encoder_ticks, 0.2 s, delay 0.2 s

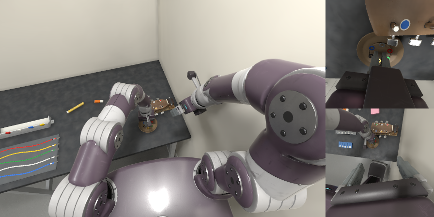R joints 5 -15 15 142 44 23 114, 331 -154 372, 36 24 -90, 40 -91 -8, 94. L joints -23 76 10 69 4 31 15, 462 9 17, -11 1 -99, -7 -100 0, 11. Torso joints 882. Camera 11 -13 894, 53 -9 -84, -17 -99 0
2104,1883,2219,3662,2546,2305,3344,94,1787,2916,2158,2829,2094,2406,2222,11,882

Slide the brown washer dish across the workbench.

2104,1883,2219,3662,2545,2305,3345,94,1795,2904,2170,2849,2097,2391,2211,11,882
